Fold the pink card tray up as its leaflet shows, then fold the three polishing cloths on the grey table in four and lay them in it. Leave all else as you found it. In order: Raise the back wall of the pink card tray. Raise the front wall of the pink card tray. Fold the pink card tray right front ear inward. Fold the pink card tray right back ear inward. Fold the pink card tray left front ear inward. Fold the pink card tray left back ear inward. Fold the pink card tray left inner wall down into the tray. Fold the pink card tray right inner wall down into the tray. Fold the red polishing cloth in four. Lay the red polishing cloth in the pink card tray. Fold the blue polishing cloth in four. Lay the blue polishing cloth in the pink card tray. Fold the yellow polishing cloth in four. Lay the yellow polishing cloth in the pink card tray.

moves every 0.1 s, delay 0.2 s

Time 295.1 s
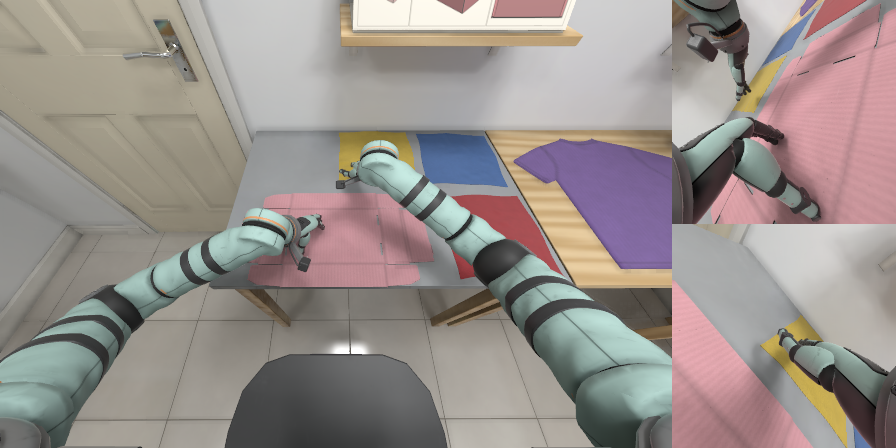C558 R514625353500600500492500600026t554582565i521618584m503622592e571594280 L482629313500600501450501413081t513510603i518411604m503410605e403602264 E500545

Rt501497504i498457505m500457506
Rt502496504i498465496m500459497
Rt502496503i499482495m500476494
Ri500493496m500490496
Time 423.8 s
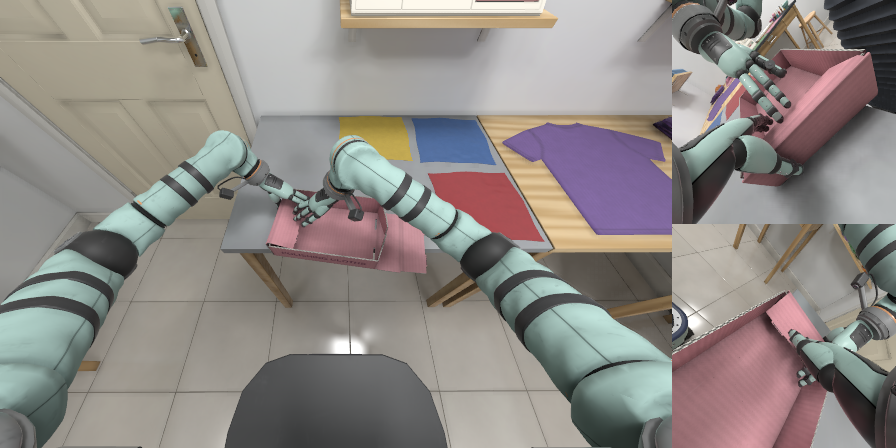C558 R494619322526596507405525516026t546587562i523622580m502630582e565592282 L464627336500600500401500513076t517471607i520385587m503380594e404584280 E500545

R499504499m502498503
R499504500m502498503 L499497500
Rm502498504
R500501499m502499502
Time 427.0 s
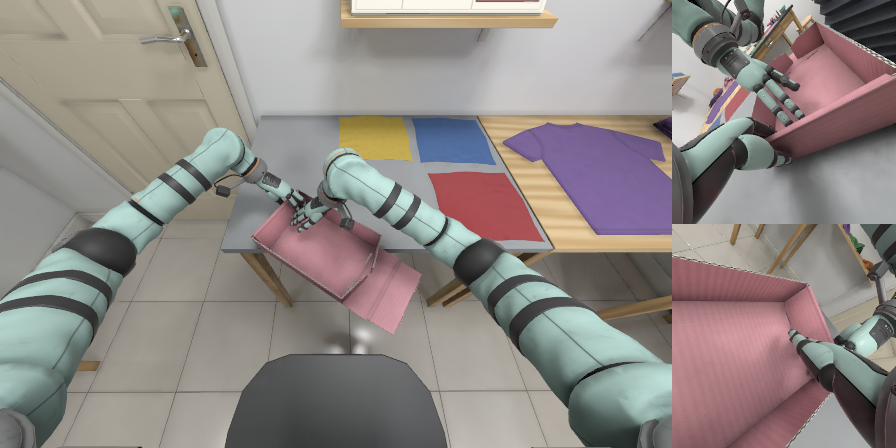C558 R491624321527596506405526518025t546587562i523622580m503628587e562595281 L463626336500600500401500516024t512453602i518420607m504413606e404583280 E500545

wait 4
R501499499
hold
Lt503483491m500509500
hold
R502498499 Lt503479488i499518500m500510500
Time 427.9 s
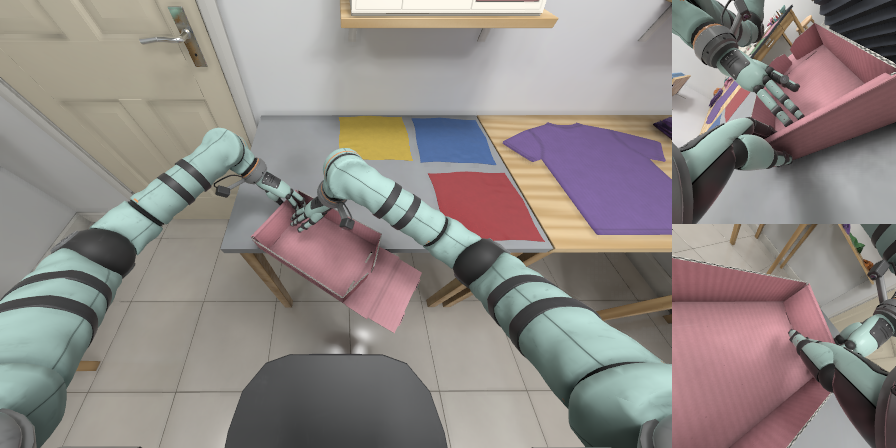C558 R491625321527596506405526518025t546587562i523622580m504629585e562595281 L463626336500600500401500516024t512453602i518420607m504414606e404583280 E500545

R505495498 Lt506469478i499527499m500515500
R509492496 Lt506468477i499528499
R511487495 Li499528498m500515500
R511481495e508495502
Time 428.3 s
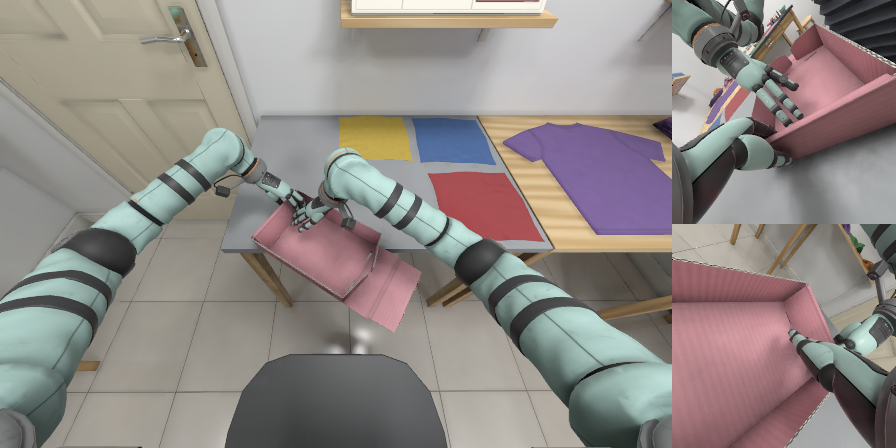C558 R492624321527596506405526518025t546587562i523622580m504629585e563595281 L463626336500600500401500516022t512454602i518422607m504415605e404583280 E500545

R506476493e504491505 Lt505472479i500526497m500513499
R499473490e500487509 Lt504474482i500525497
R493475489e496487510 Lt503479484i500523495m500510499
R489481489e492490508
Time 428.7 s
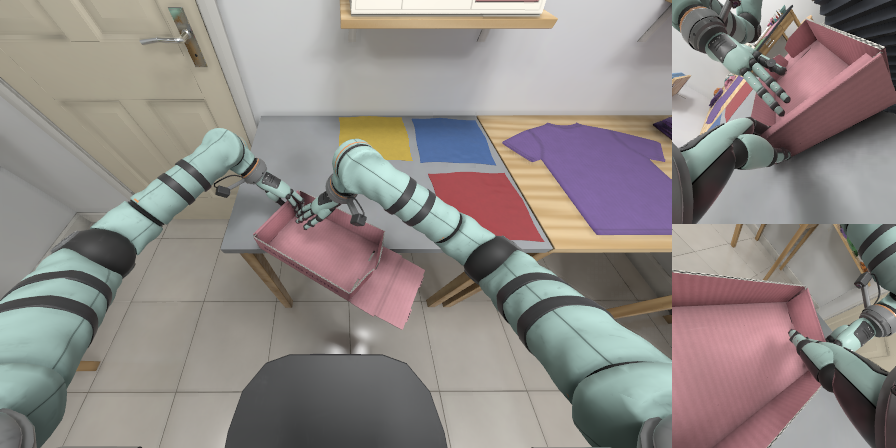C558 R496617319527596506405525518025t546587562i523622580m504629585e567593282 L463626336500600500401500516007t514446599i517430607m504423606e404583280 E500545

R488488491
R489494494 Lt504479485i499522495m500509499
R493497497 Li499523494
hold
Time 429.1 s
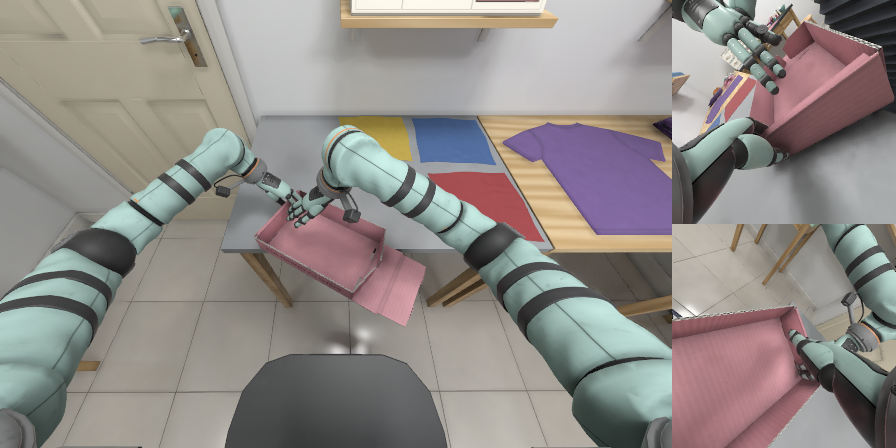C558 R492609315527596506405526518025t546587562i523622580m504629585e564588285 L463626336500600500401500516005t512447599i518432606m504425605e404583280 E500545

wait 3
Lt504480486
hold
hold
R498498499500501500500 L499498501500499500500
R496498500 L498498502500497500500
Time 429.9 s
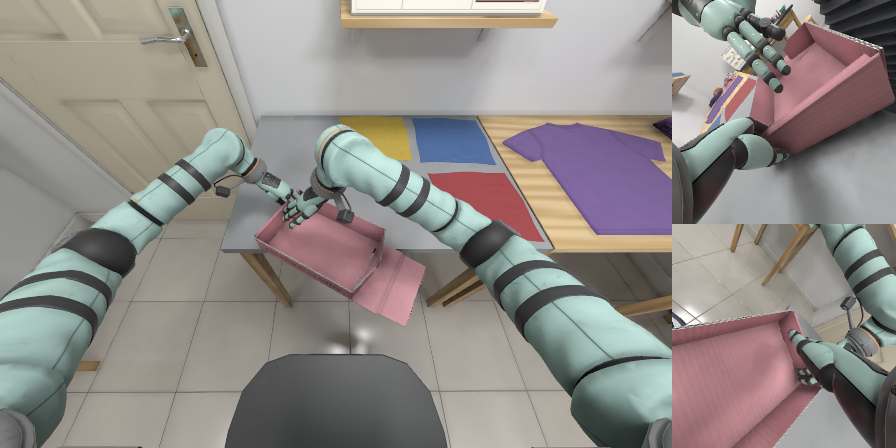C558 R490609314527596506405526518025t546587562i523622580m504629585e563588286 L463626336500600500401500516005t512447600i518433606m504426606e404583280 E500545

R494499500500502500500 L496497503500495500500m500509498
R492499500500503500500 L494497504500494500500
R491498501500503500500 L494498504500493501500
R491498501500503500500 L494498504500493501500
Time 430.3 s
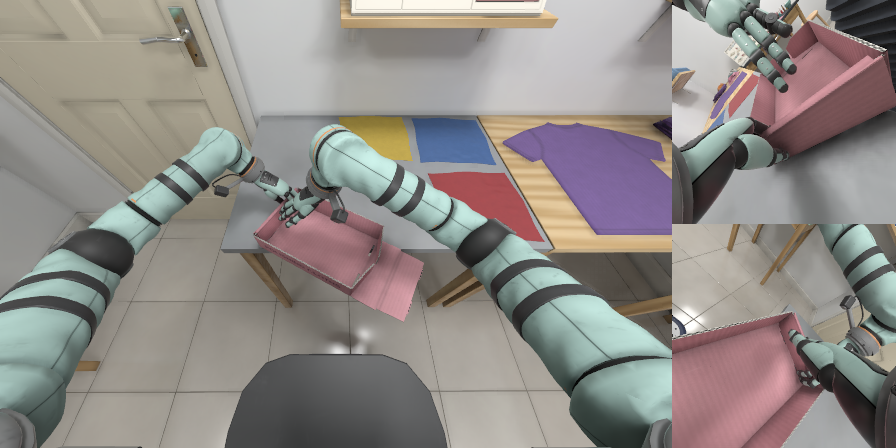C558 R487609315527596505406526520025t546587562i523622580m504629585e561587286 L461626338501600500401501510005t512447600i518433606m504426605e403583279 E500545

R491498501 L494498504500494500500
R491499501501502500500 L495499503501493500500
R491499500501503500500 L495499503501493500500
R492498500500503501500 L495499503500494500500
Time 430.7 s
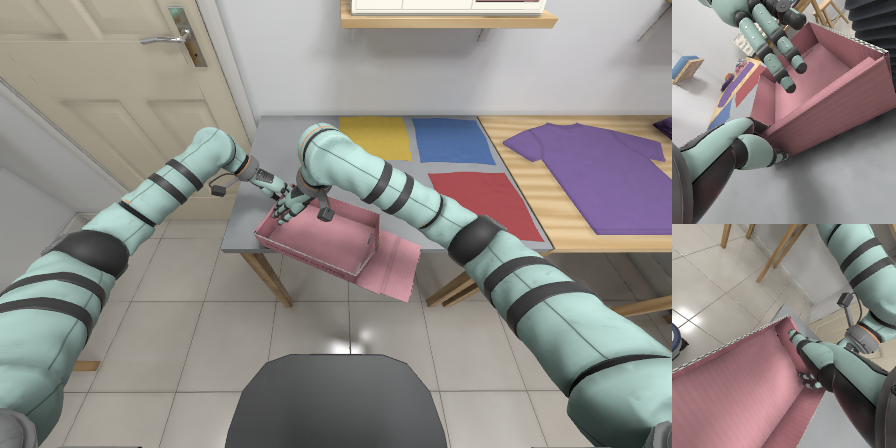C558 R483609316528596503407526524025t546587562i523622580m504629585e557586287 L459626340501600500400501500005t512447600i518433606m504426605e402583279 E500545

R494498500500502501500 L496500502500495501500
R496499500500502500500 L498500501500496501500
R498499500
L501498498500499500500
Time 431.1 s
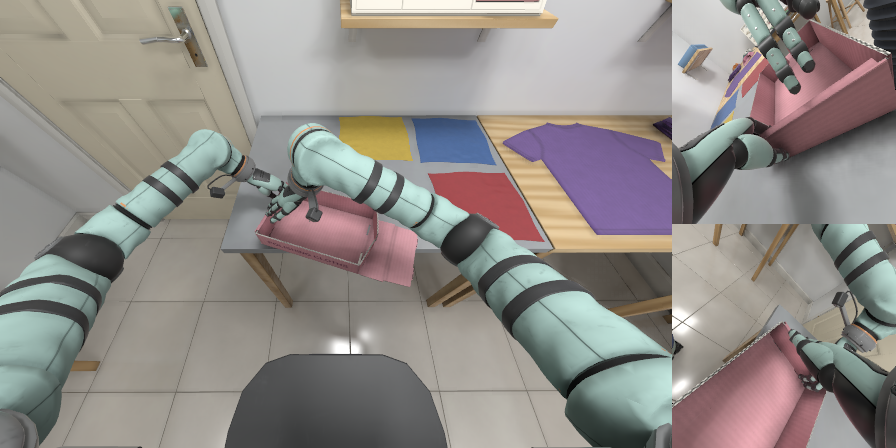C558 R479609316528596502407526528025t546587562i523622580m504629585e554585287 L456627341500600500400500491005t512447600i518433606m504426605e400583277 E500545

L501498498
hold
hold
R500500499
R499501499
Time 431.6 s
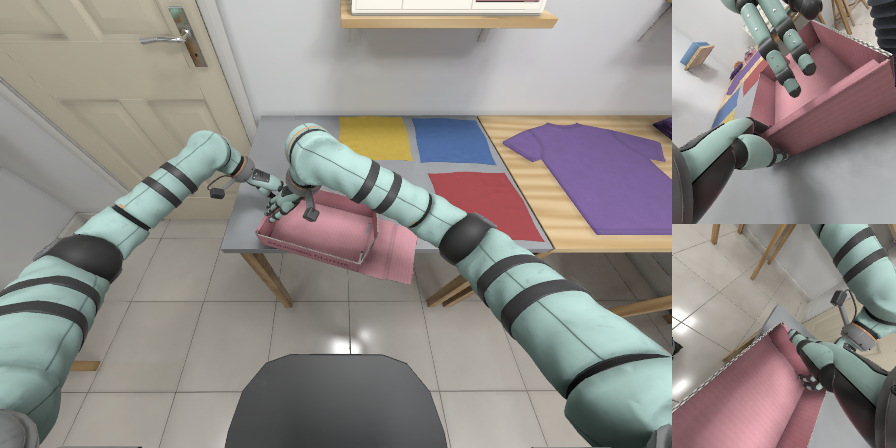C558 R479609316528596502408526528025t546587562i523622580m504629585e553585287 L456627341500600500400500490005t512448600i518433606m504426605e400583277 E500545

R498503498
R497504498 L501499499
R498504499e501498501
R500504499e504496502
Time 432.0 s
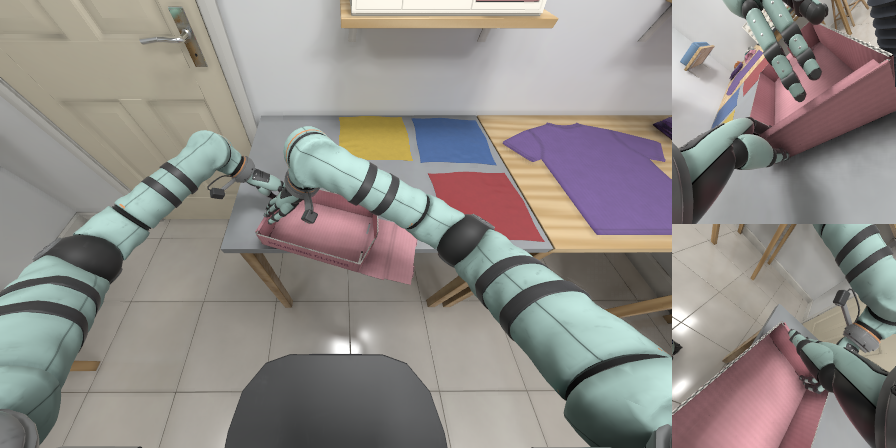C558 R478610316528596502408526528025t546587562i523622580m504629585e552585287 L456627341500600500400500490005t512448600i518433606m504426605e400583277 E500545

R501504499e503499501 L501499499
R501504499
R501503499 L500499499
R501502499m500499501
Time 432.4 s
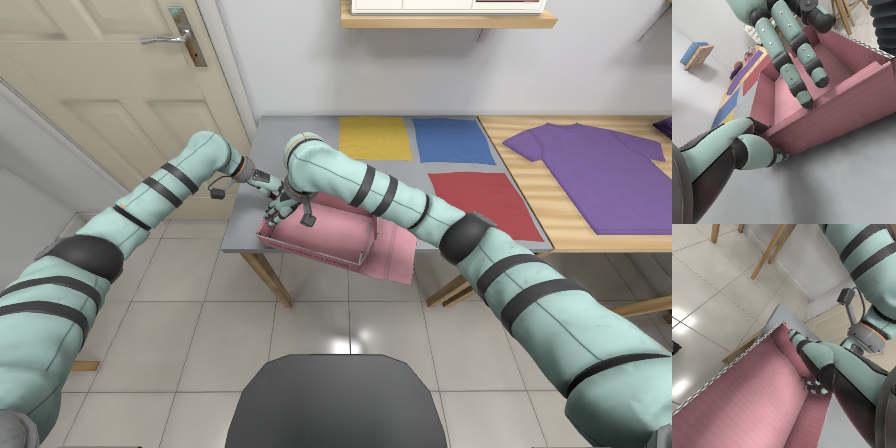C558 R477613316528596502408526528026t546587562i523622580m504629585e553585287 L456627341500600500400500490005t512448600i518433606m504426605e400584277 E500545

R502502499 L501498499
R502502499m500499502
L501498499t506479485m500509498
hold
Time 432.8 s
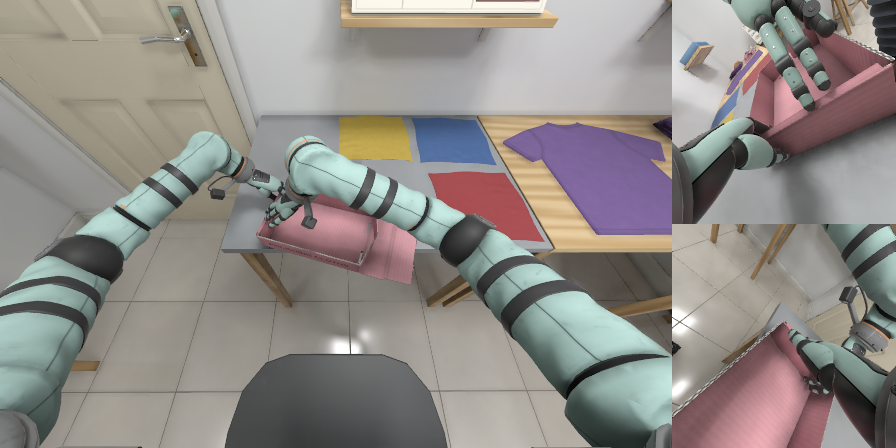C558 R477614316527596502408526528026t546587562i523622580m504630584e553586287 L456627341500600500400500490005t511448600i518433606m504426605e400584277 E500545

Rm500497504
hold
Rm500496504
Rm500496504
Rm500496504 L501497499
hold
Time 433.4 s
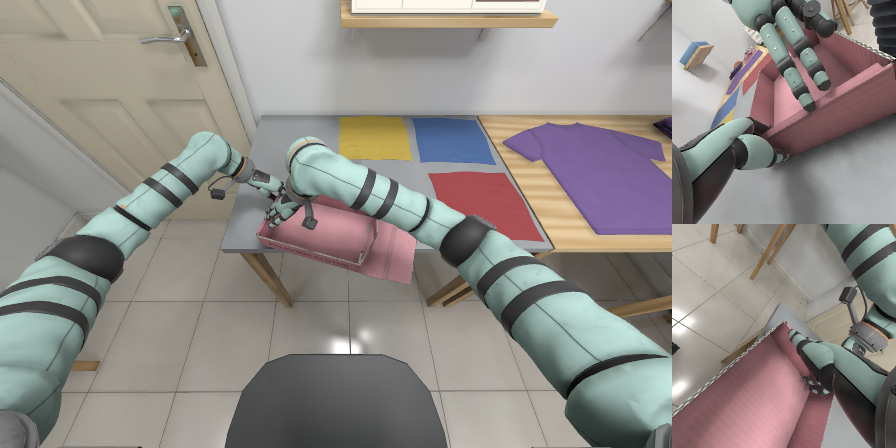C558 R477614316527596503407525528026t546587562i523622580m504630584e554586287 L456627341500600500400500490005t512448600i518433606m504427605e400584277 E500545

R501500499500500499500m500496505
hold
Rm500496505
hold
Lt503489493i500511498m500505499
Lt499500500i500501500m500501500
Lt500501500i500499500m500499500
Lt500501500i500498500m500498500
Lt501501499i500498500m500498500
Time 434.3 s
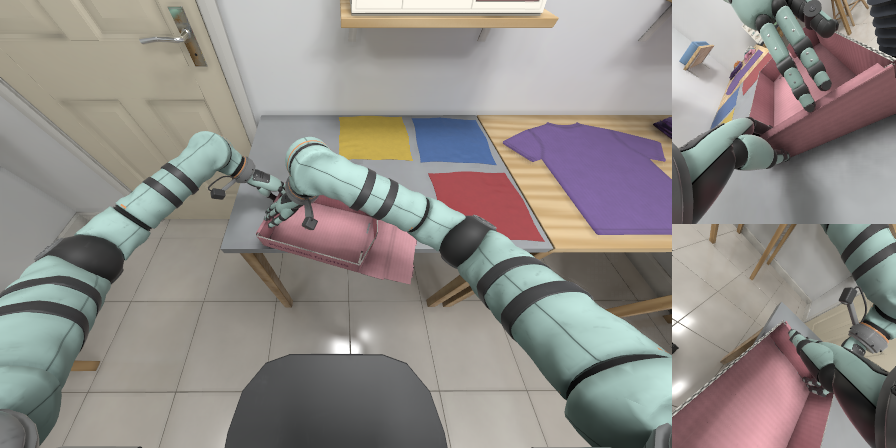C558 R477614316527596503407525528026t546587562i523622580m503630585e554586287 L456627341500600500400500490007t512449600i518433606m504426605e400584277 E500545

R502500499m501496505 Lt501502499i500498500m500497500
Lt501518501i499492499m500491500
Rm501495505 Lt501533503i499487500m500487501
Rm500493507 Lt500540504i500487500m500484498
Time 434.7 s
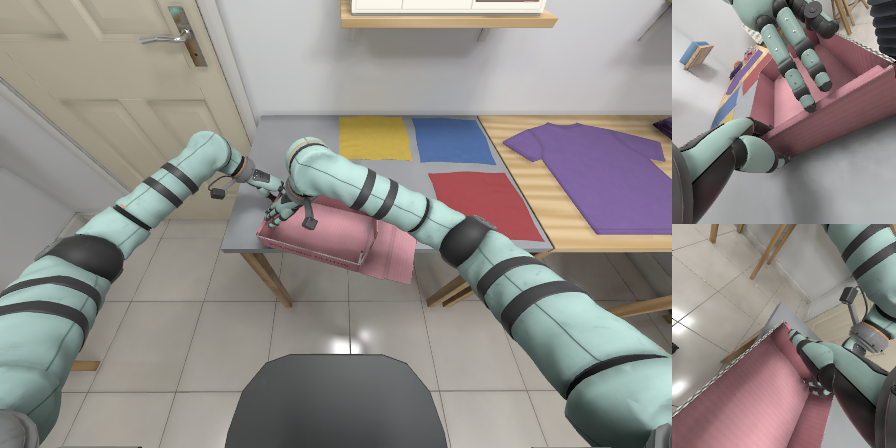C558 R477614316527596503407525528026t546587562i523622580m503630585e554586287 L456627341500600500400500490012t512451600i518430606m504424605e400584277 E500545

Lt500536503i500484497m500484494
Rm501496504 Lt500525501i500489496m500488493
Li500494497m500494496
L501498499i501500500m499500500
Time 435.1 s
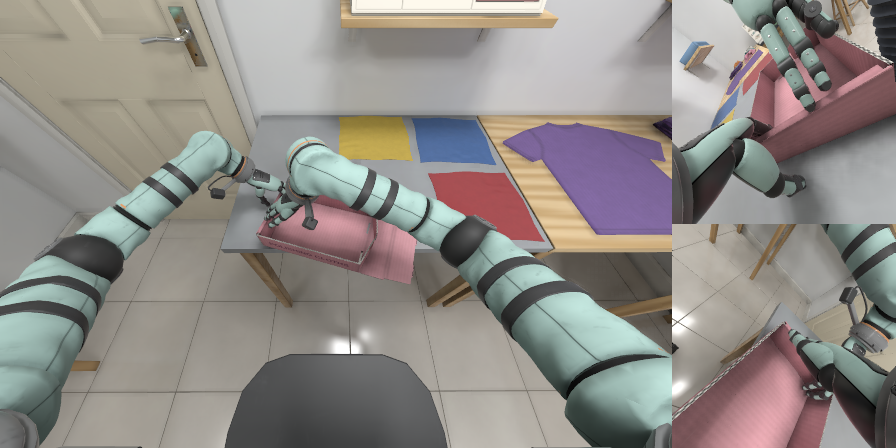C558 R477614316527596503407525528025t546587562i523622580m503629586e554586287 L456627341500600500400500490068t512490605i518414605m504406603e400584277 E500545

Li500503502m500503502
Li500504502m500504503
Li500505502m500504503
Li500504502m500504503
